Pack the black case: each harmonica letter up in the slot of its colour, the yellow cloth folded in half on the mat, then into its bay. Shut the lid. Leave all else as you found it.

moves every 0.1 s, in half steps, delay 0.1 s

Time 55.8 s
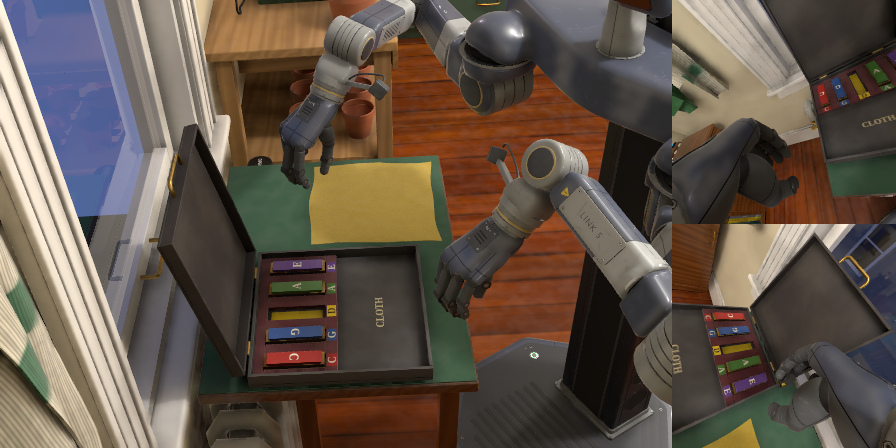C541 R476718536500600500424500435034t515522625i524572626m507570625r490540566l478539559e525681625 L533718459500600500594500535025t515474624i521433625m504433626r488432622l472430609e587680396

Rt499451488i498547487m498545491r496543547l497519540
Rt500456482i497538484m497548484r496579537l492561539
Rt499472484i498524486r497580511l489581511
Rt501488491m499517490r501546494l493567485
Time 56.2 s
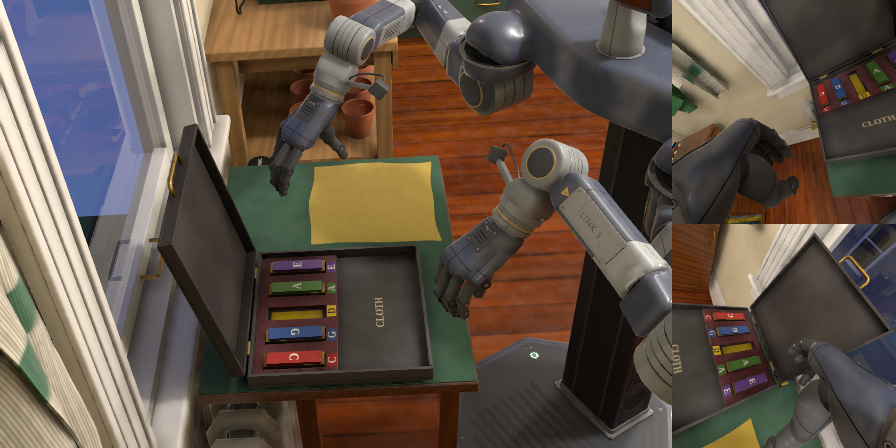C541 R476718536500600500424500435096t514472614i522622613m504620615r486595617l473574606e525681625 L533718459500600500594500535025t515474624i521433625m504433626r488432622l472430609e587680396

Rr502517493l498533479
Rt501498497r502508495
R495504506500496500500t500507506i500491508m500490508r501495506l503492508 L491494505500502502500
R482514516500486500500t500512509i500488510m500488510r500490509l503490510 L472486513499502506500
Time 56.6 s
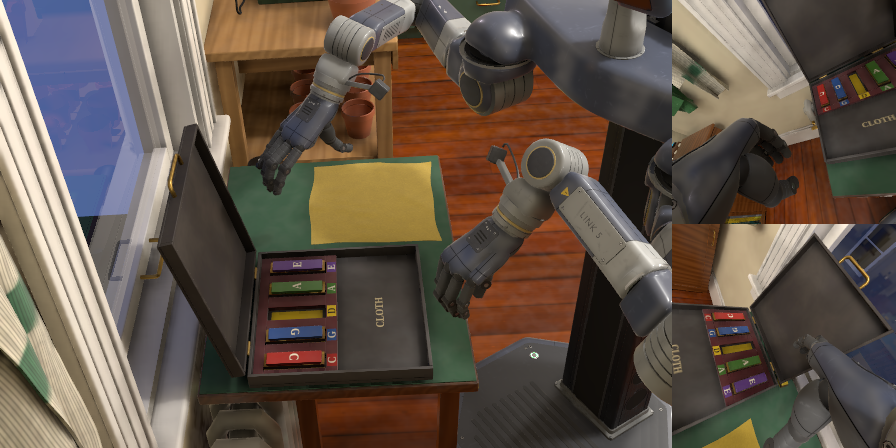C541 R476718536500600500425500434096t515464607i521630607m504630609r488628607l469624584e525681625 L533718459500600500594500535025t515474624i521433625m504433626r488432622l472430609e587680396

R465524528500476500500i500487510m500488510l502490510 L449474522499504510500
R451532539500468500500t500509506m500492506 L428464532496508514500
R447536542500462500500i500494504m500494504r500495503l500496504 L415458537496510516500e444474532
R447536542500462502500t500504502i500495503m500495502 L411456538496510516500e446474534
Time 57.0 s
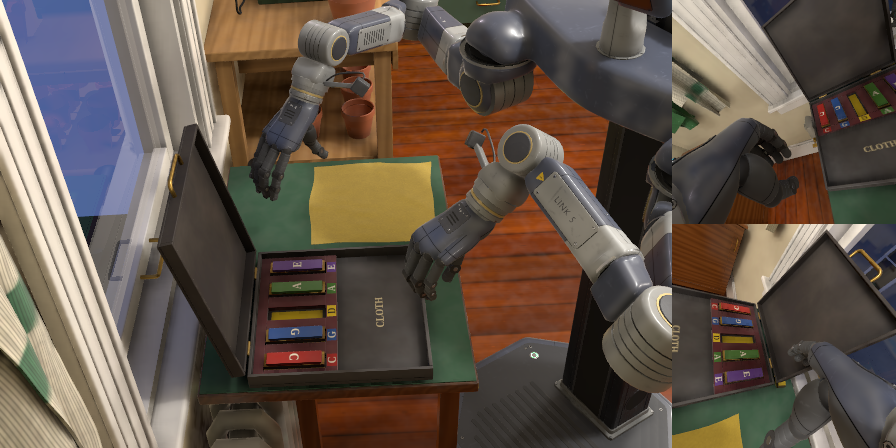C541 R467724543501600500439500421096t515477617i521616618m504616620r488617616l472613596e525690626 L520712465492600498595508531026t515474624i521433625m504433626r488432622l472430609e578677400

R445536544500462502500t500503501 L411454536498510518500e450480537
R445536544500462502500t500499500i500497501m500498501 L411454536498510518500e452486537
R447536542502460502500t500500499i500496502m500498501 L411456536498510518500e456484537
R447536542502460502500t500499500i499500500m500500501 L411456536498510518500
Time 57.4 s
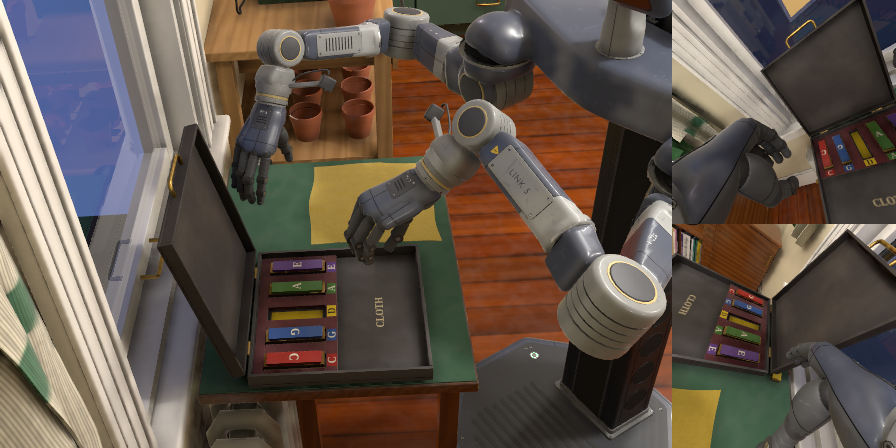C541 R455733552501600499464500407096t515480619i521611621m504612622r488613618l472611598e522700623 L499702473480598497595520523026t515474624i521433625m504433626r488432622l472430609e567672408

R445536542502462502500t500502501i500501500m500501500 L411454536498508518500
R445536542502464502500i500502499e450502464 L411456536498508518500
R456528535500468502500e455496467 L411456536496510520500
R471518525500478502500 L411456536496510520500
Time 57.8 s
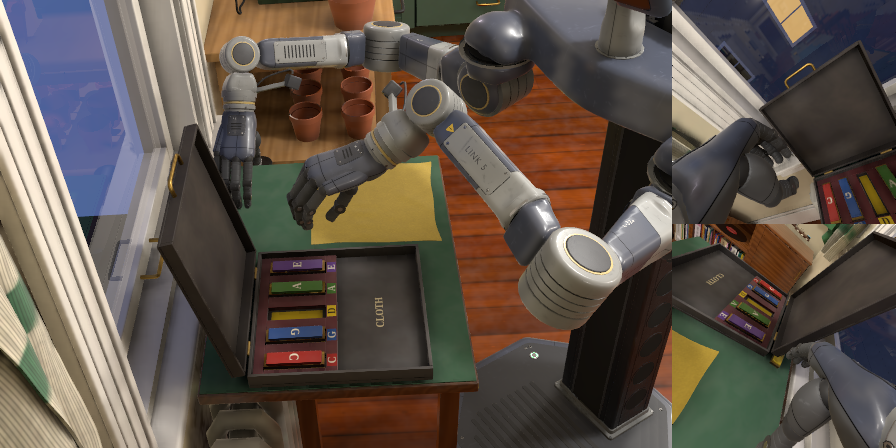C541 R443741562500600500492500400096t515481620i521611621m504613622r488613618l472610598e512703617 L478693482468595497593532517026t515474624i521433625m504433626r488432622l472430609e557670418

R484510514502488502500 L413454536498510518500
L413456536498510518500e466496551
L411458536498510518500e468496555
R502498500500500500500 L411456536498510520500e465502560
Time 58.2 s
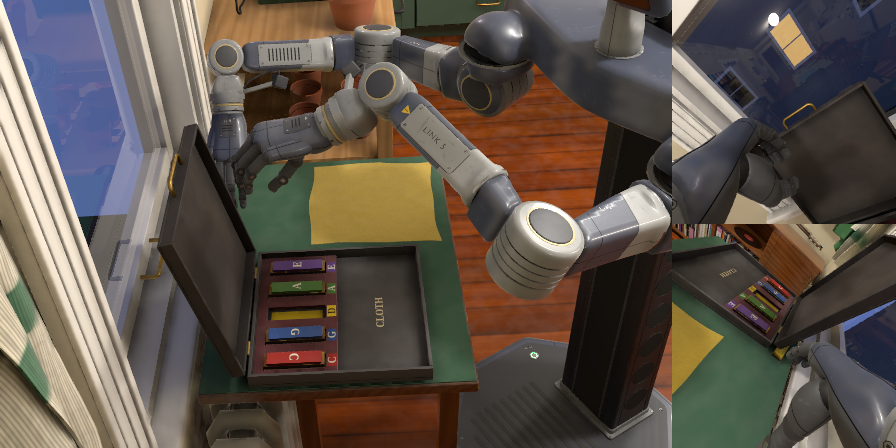C541 R439743564500600500500500400096t515481620i521612621m504613622r488613618l472610598e508703613 L458683490456590498589544509026t515474624i521433625m504433626r488432622l472430609e549668429

L414456534498508518500e469502563
L418460531498508518500e470502565
L435468525498508514500
L458480515499506510500
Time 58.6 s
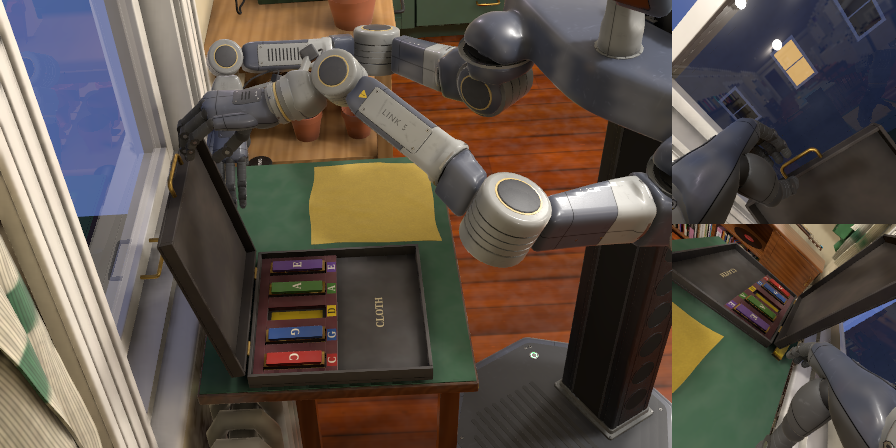C541 R439743565500600500501500400096t515481620i521612621m504613622r488613618l472610598e508702613 L439674498446584499584554502026t515474624i521433625m504433626r488432622l472430609e542668443

L481488508
L496494502500500504500
hold
hold
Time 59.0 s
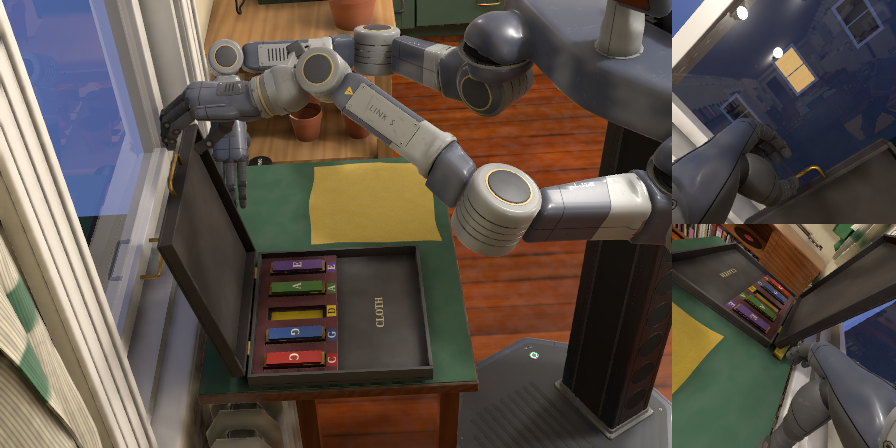C541 R439743564500600500500500400096t515481620i521612621m504613622r488613618l472610598e508703613 L434672500443582499582557500026t515474624i521433625m504433626r488432622l472430609e541669448

hold
L492516499
L482530500
L480532500
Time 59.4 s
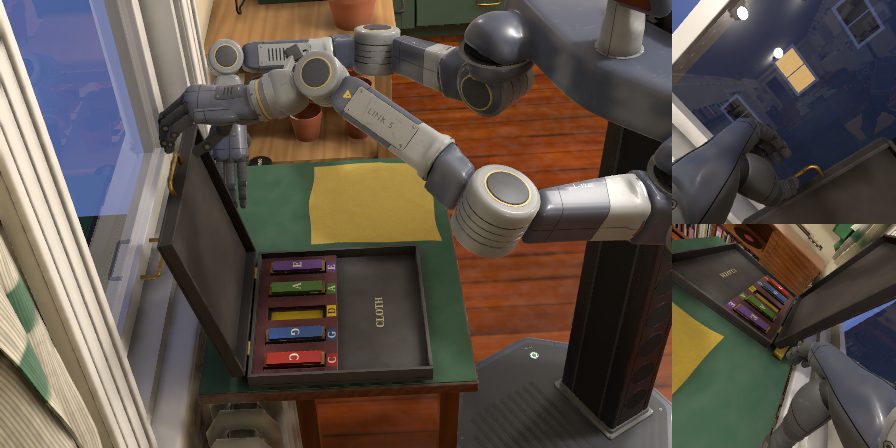C541 R439743564500600500500500400096t515481620i521612621m504613622r488613618l472610598e508703613 L432674500443582500582557500026t515474624i521433625m504433626r488432622l472430609e540669448

L484526498
L488522499
L490518499
L490518499
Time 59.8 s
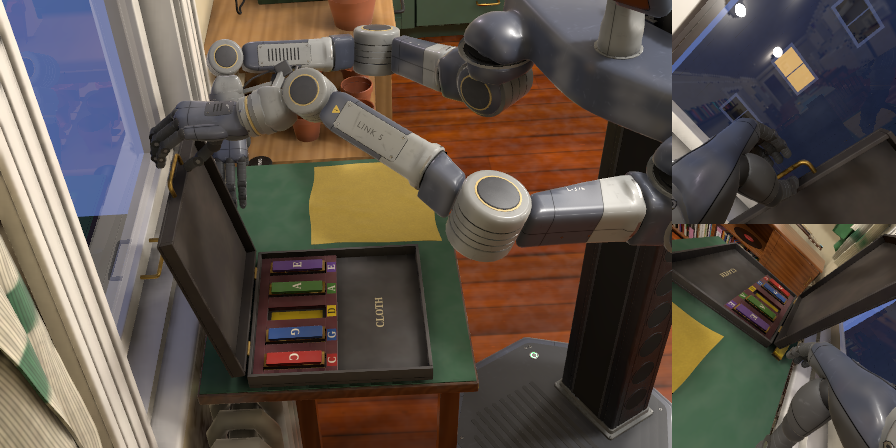C541 R439743564500600500500500400096t515481620i521612621m504613622r488613618l472610598e508703613 L428680500443582500582557500026t515474624i521433625m504433626r488432622l472430609e539673451

L490516499
L496512500
L500508498t499505501
hold
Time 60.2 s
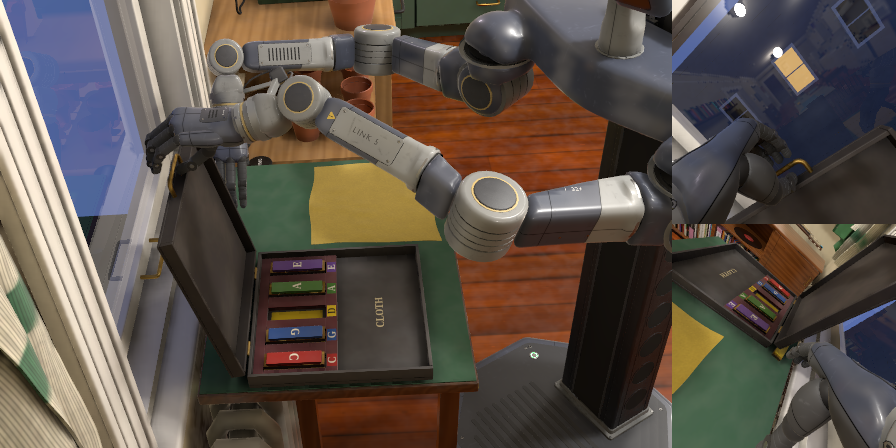C541 R439743565500600500500500400096t515481620i521612621m504613622r488613618l472610598e508702613 L426682500443582500582557500021t515469623i521433625m504433626r488432622l472430609e538675452

Lt499508502
Lt499502502i500504500m500505500r500504500l500504500
Lt500500502i500505500m500506500r500505500l500505500
Lt500499501i500505500r500505500l500505500
Lt500498501i500505500m500506500r500505500l500505500
Lt499498501i500505500m500506500r500505500l500505500
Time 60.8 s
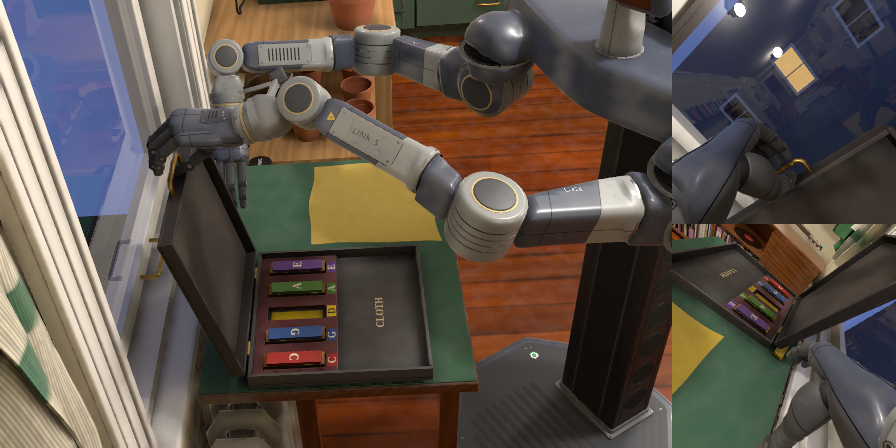C541 R439743564500600500500500400096t515481620i521612621m504613622r488613618l472610598e508703613 L426683500443582500582557500013t516466624i521437625m504438626r488437622l472435609e538675452

Lt499498501i500505500m500506500r500505500l500505500
Lt499496500i500506500m500506500r500505500l501505500
Lt500495500i500506500m500506500r500505500l501505500
L508498499t500495500i500506500r500505500l500505500
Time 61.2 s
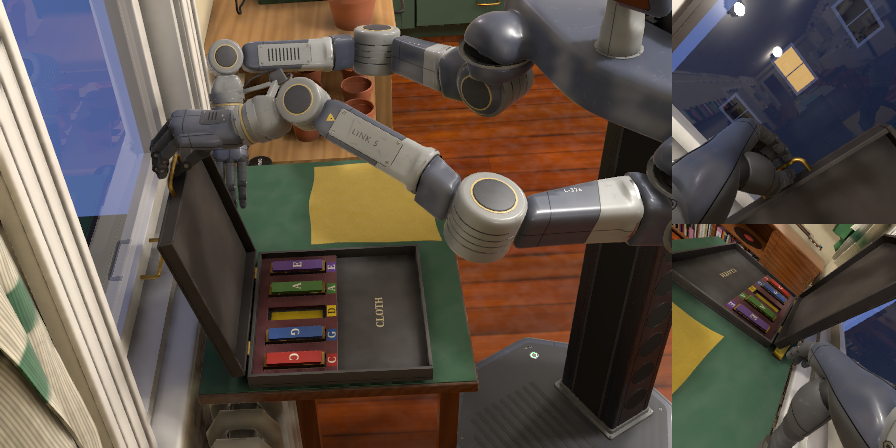C541 R439743564500600500500500400096t515481620i521612621m504613622r488613618l472610598e508703613 L426683500443582500582557500003t515462625i521443626m504445626r488443622l472441609e538675452

L530494499500500498500t500496498i500502499m500501499r500507500l500507500e508490479
L558492501500500496500t502484493i499507496m500503497r500503499e515484459
L585494500501500494500t504472485i499515492m500506496r501505498l501502499e520488444
L599498499501500492500t505465479i499518490m501508495r501507497l502504499e523488442
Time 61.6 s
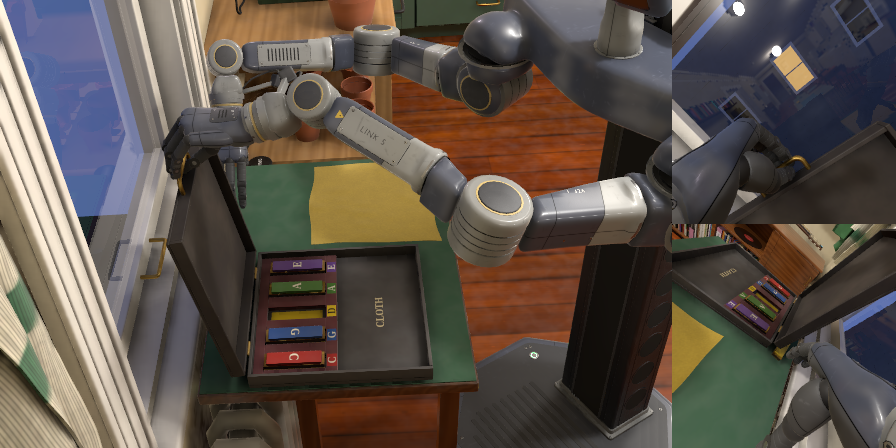C541 R439744565500600500500500400096t515481620i521612621m504613622r488613618l472610598e508703613 L432682500444583499583556500000t515459624i521447625m504449625r487448622l472446610e540673447

L603502500503500492500t505468481i499517491r501505498l502505498e524488446
L600508501503500492500l502504499e526488453
L601514499503498492500t505470483m500506497r501504498l503507498e525492457
L601520499503498490500t505471484i501517492e522494462
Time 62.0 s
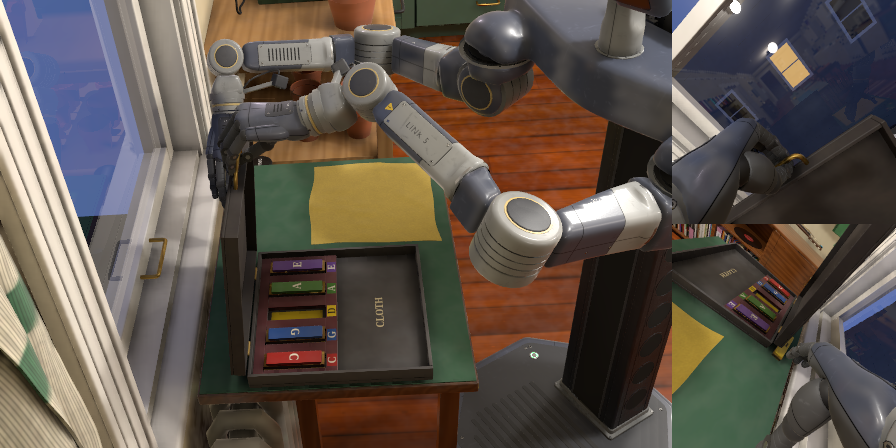C541 R439743565500600500500500400096t515481620i521612621m504613622r488613618l472610598e508703613 L454683500447585499585553499000t515454622i519449624m505451623r488450621l471444610e545670435

L599528499503498490500e520498468
L597534499503498490500e520502470
L595542499503498490500r500503498l504507497e517506474
L591548500503498490500r500503499e513508477
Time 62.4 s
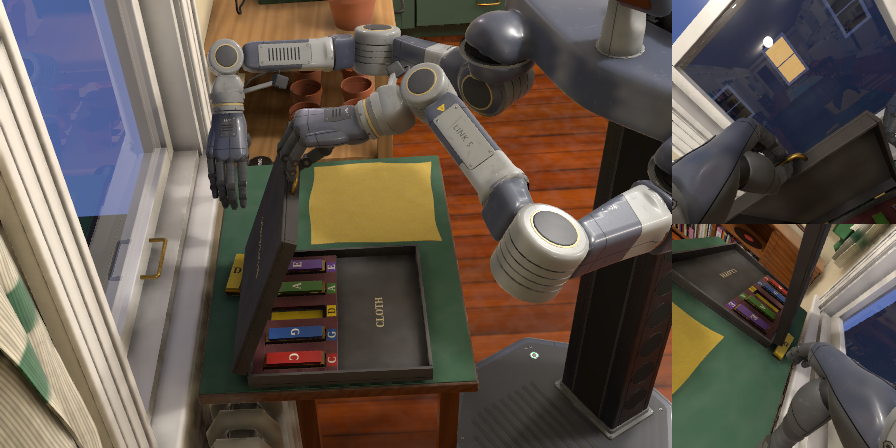C541 R439743565500600500500500400096t515481620i521612621m504613622r488613618l472610598e508703613 L475688500452587499587548499000t515455622i519448624m505452623r488450621l472445610e550669427

L587554500503498490500r500502499l503506498e508514481
L583560499503498490500t505469482l502504498e506516485
L579566499501498490500e501522490
L575570498501498490500e499522494
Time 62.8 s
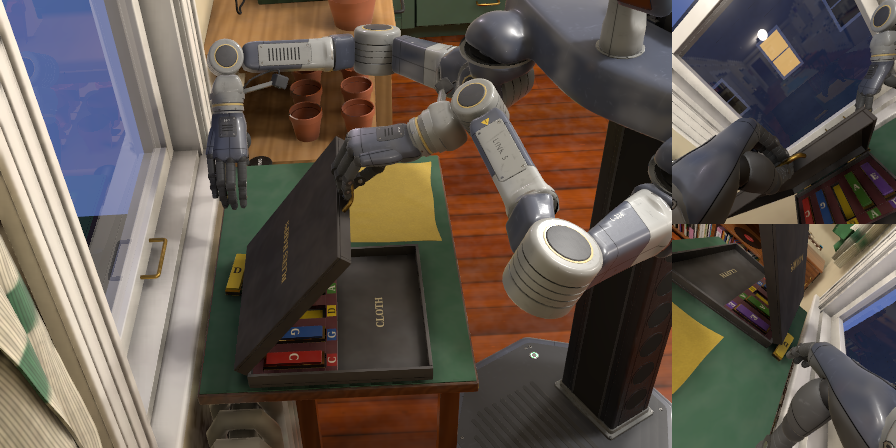C541 R439743564500600500500500400096t515481620i521612621m504613622r488613618l472610598e508702613 L495698500456590500590544499000t515456623i519450624m505453623r488451621l473446609e553670422

L569574498503498492500t505467481l502503499e496526498
L563576499503498492500l502502499e492528501
L553572498503498492500r500502499l500501500e491528505
L542562499503498494500l499501500
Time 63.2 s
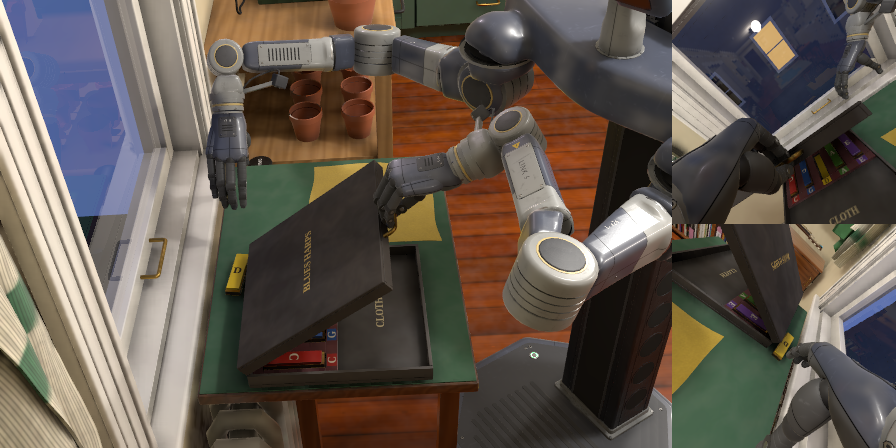C541 R439743565500600500500500400096t515481620i521612621m504613622r488613618l472610598e508703613 L510714500461592499592539499000t515456623i519449624m505453623r488452620l474446609e552675422

L534556498503498494500l499501500
L528552497503498494500i500518491
L525548497500498496500
L520542498500498496500e491518505
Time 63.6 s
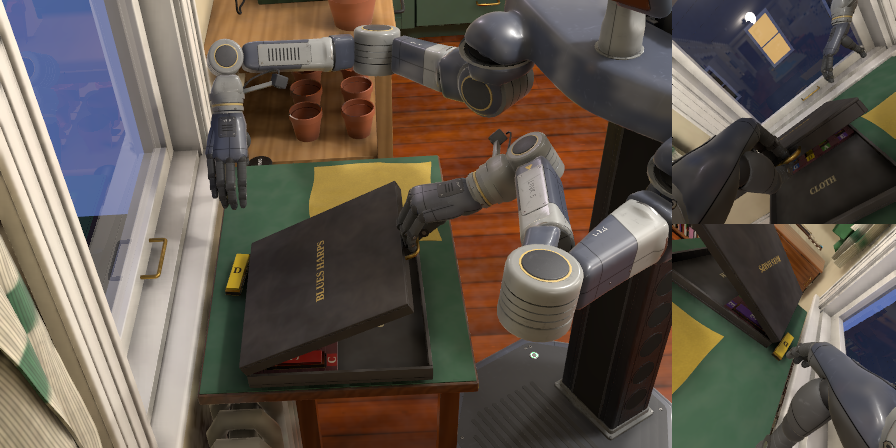C541 R439743565500600500500500400096t515481620i521612621m504613622r488613618l472610598e508703613 L518727500465594500594535500000t515455623i520448625m505453623r488452620l474444609e550681423

L512524497
hold
hold
hold
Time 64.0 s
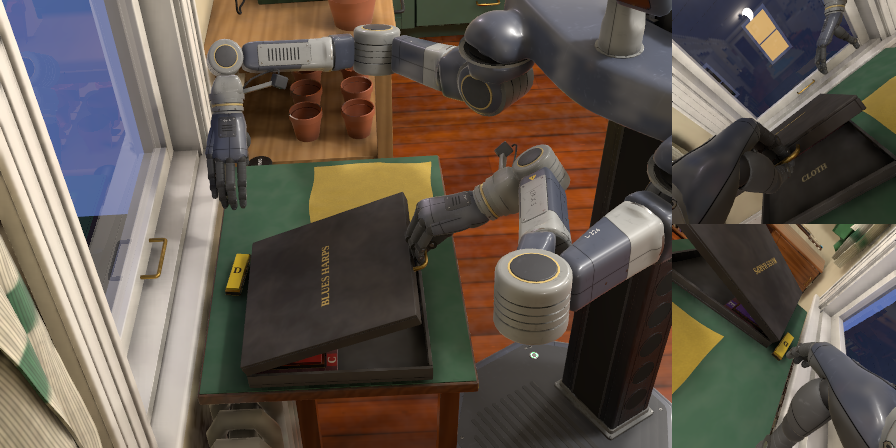C541 R439743565500600500500500400096t515481620i521612621m504613622r488613618l472610598e508702613 L521733500466594499594534500000t515454622i521448625m505453622r487452620l474444609e549684424

R503502476500502500500
R502506450500504500500
R498510425500506500500
R498514411500508500500e480506478
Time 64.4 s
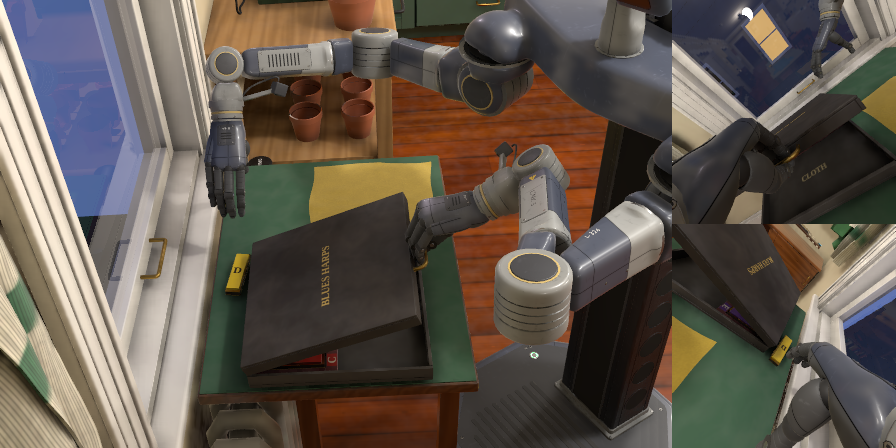C541 R439745558500600500498500400096t515481620i521612621m504613622r488613618l472610598e507704612 L521733500466594499594534499000t515454622i521448625m505453623r487452620l474444609e549684424

R501516405500510500500
R501514405500510502500
R500514407500508502500
R500514413500508500500e472500465
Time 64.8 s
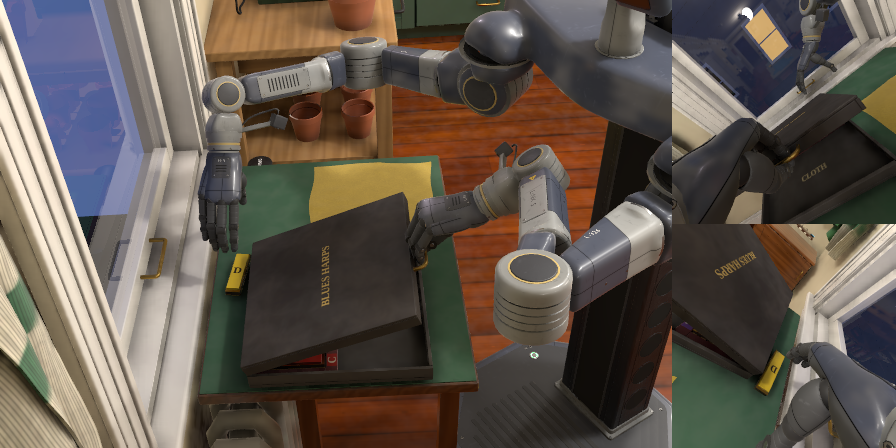C541 R438748537500600500491500400096t515481620i521612621m504613622r488613618l472610598e502705606 L521733500466594499594534499000t515454622i521448625m505453622r487452620l474444609e549684424

R500510432500506500500
R501506454500504502500
R503502476
hold
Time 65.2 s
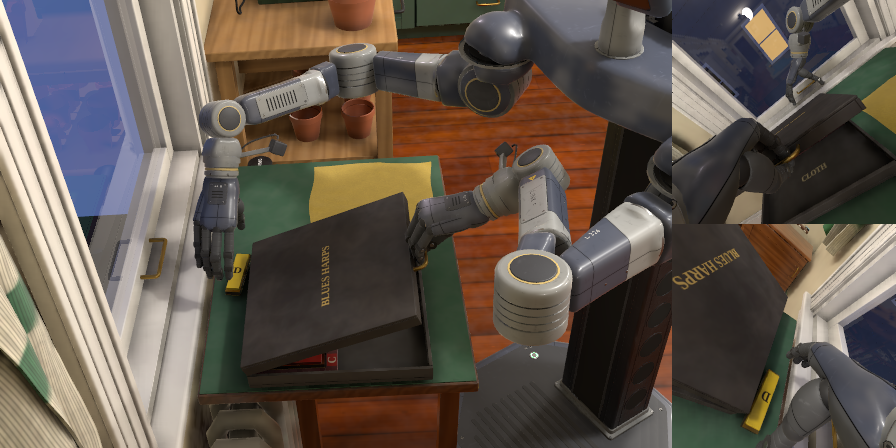C541 R437751524500600500487500401096t515482620i521612621m504613622r488613618l472610598e497705599 L521733500466594499594534499000t515454622i521448625m505453622r487452620l474444609e549684424

hold
hold
R504522502
R506544503
R506552501
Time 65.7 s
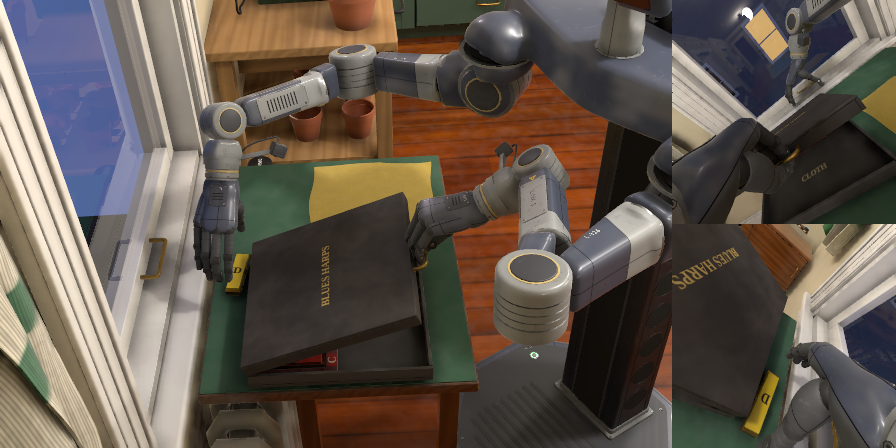C541 R438753524500600500487500401096t515482620i521612621m504613622r488613618l472610598e497707599 L521733500466594499594534499000t515454622i521448625m505453623r487452620l474444609e549684424

R502546500
R502538500e503516494
R502528498e501512494
R502514498e500508496
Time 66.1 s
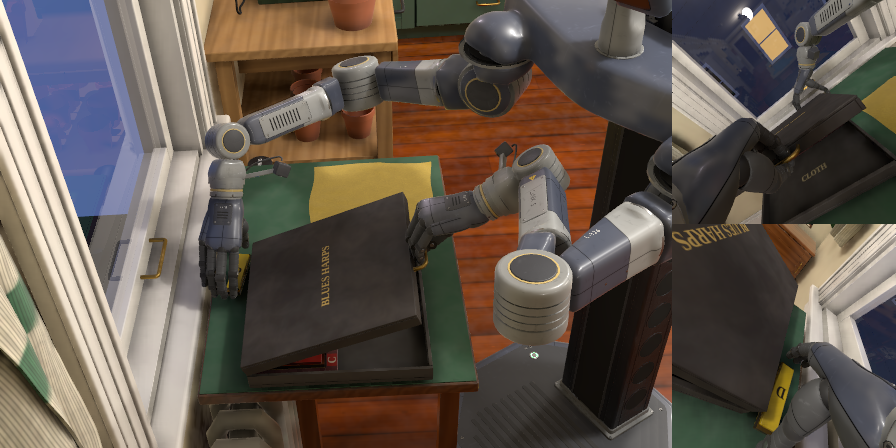C541 R438763524500600500487500401096t515482620i521612621m504613622r488613618l472610598e498712598 L521733500466594499594534499000t515454622i521448625m505453623r487452620l474444609e549684424

Re498502498
hold
hold
hold
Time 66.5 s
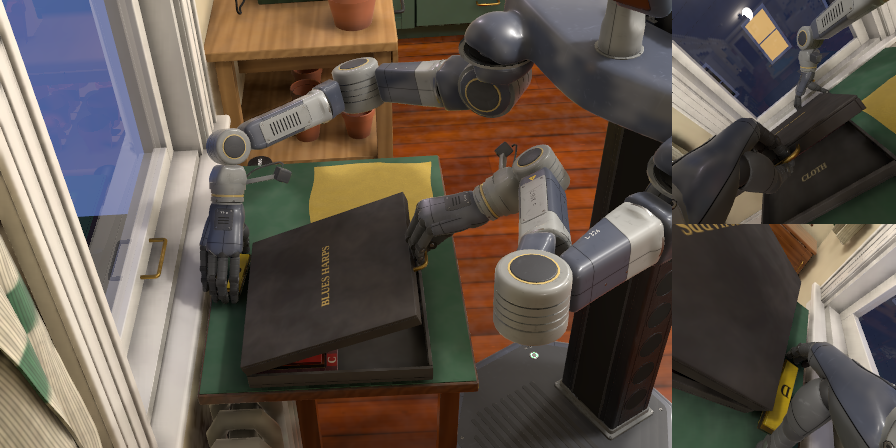C541 R438765524500600500487500401096t515482620i521612621m504613622r488613618l472610598e498713598 L521733500466594499594534499000t515454622i521448625m505453623r487452620l474444609e549684424

hold
hold
R504498498
hold
R502498498
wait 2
Rt500506503i500495503m500494503r500495503l500496503
hold
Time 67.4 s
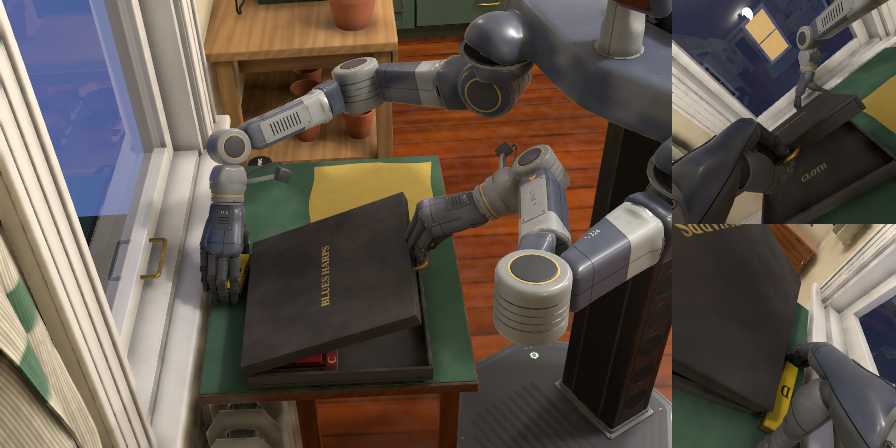C541 R438765524500600500487500401096t515481620i521612621m504613622r488613618l472610598e498713598 L521733500466594499594534499000t515454622i521448625m505453623r487452620l474444609e549684424

Ri500494503m500494502r500495503l500495504
Rt500505502i500494502m500494501r500494501l500494504
Ri500495502r500494501
Rt500504501i500497501m500494500
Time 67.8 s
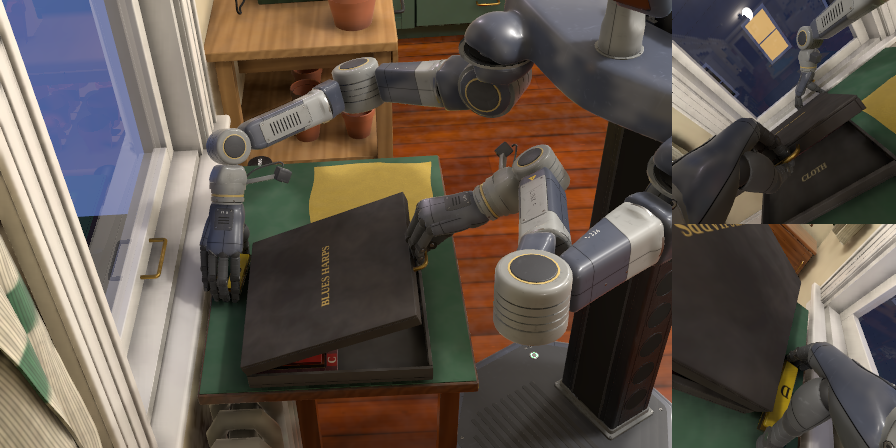C541 R438765524500600500487500401096t515487623i521605624m504606625r488607621l472605602e498713598 L521733500466594499594534499000t515454622i521448625m505453623r487452620l474444609e549684424

Rt500499500i500497501m500495500r500495500l501497502
Ri500499500m500495500l501497502
Rt500504501i500499500m500500501r500496500
Rt500511503i500499500l500498501
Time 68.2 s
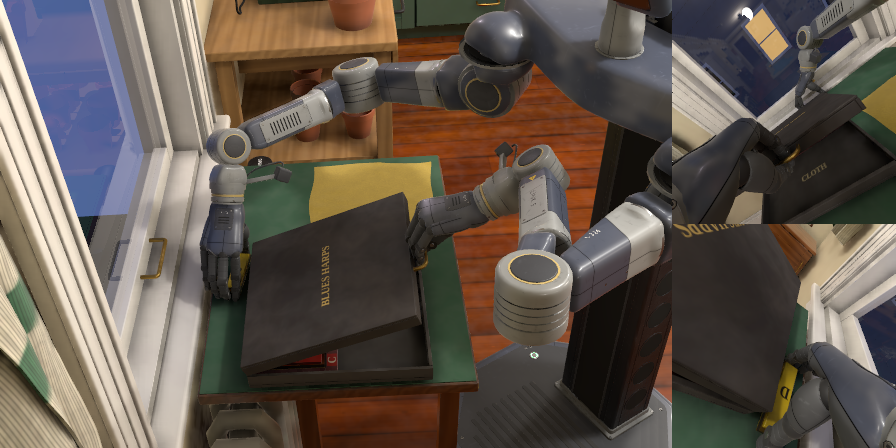C541 R438765524500600500487500401096t515486622i521602625m504601625r488600622l472600605e498713598 L521733500466594499594534499000t515454622i521448625m505453623r487452620l474444609e549684424

Rt500515504i500497501m500500501
Rm500498500
R504488502t500515504i500493502m500494500r500497500l500499501
R503466510500498500500
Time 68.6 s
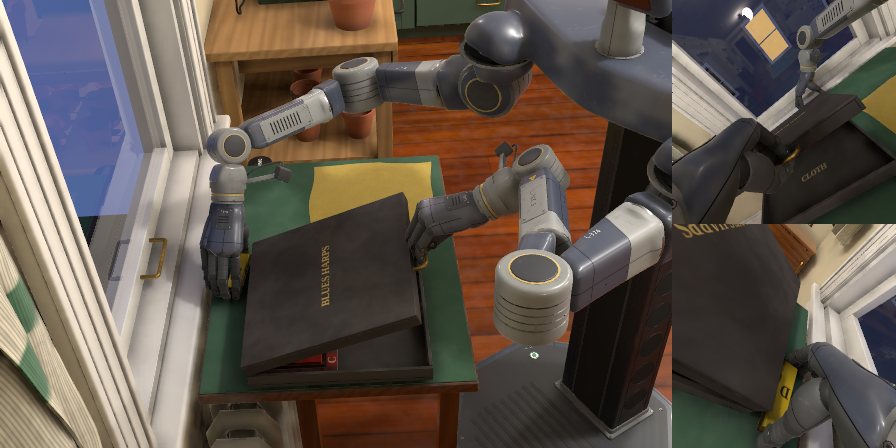C541 R438765524500600500487500401096t515489623i521603625m504602626r488598622l472597606e498713598 L521733500466594499594534499000t515454622i521448625m505453623r487452620l474444609e549684424

R502460534500494500500t500513503m500493500
R500474570500488500500e515486526
R501490599500484500500e524492533
R506496607500484500500e526498533
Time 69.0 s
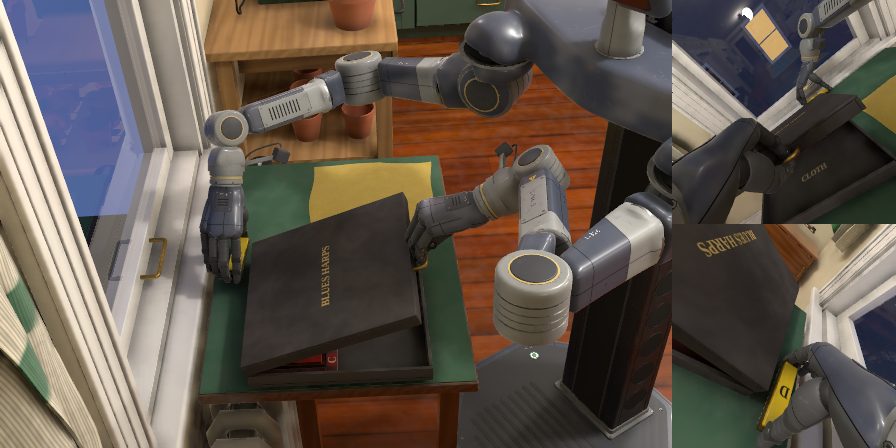C541 R438759533500600500492500400096t515489624i521603625m504601626r488596622l473596607e500710602 L521733500466594499594534499000t515454622i521448625m505453623r487452620l474444609e549684424

R514496606500490500500e530500536
R521496601500496500500e538500539
R523502583e535502532
R520512557
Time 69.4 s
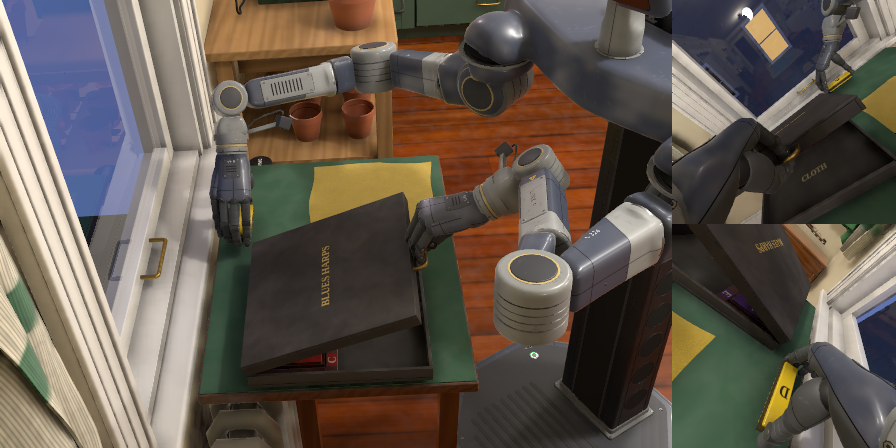C541 R440759556500600499500499400096t515489624i521603625m504601625r488595622l472596607e508710611 L521733500466594499594534499000t515454622i521448625m505453623r487452620l474444609e549684424

R513522530
R507528511
R502524502
hold
